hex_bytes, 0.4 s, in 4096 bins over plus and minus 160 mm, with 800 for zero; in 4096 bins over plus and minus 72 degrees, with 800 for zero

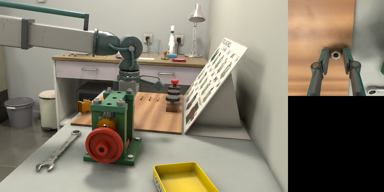R -40 312 800, 0 100 0, -15 0 -99, 27. Base. Camera 336, 1 28 96, 100 -3 0

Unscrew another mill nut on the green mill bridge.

7FE80D70D80180181CB6E800800800
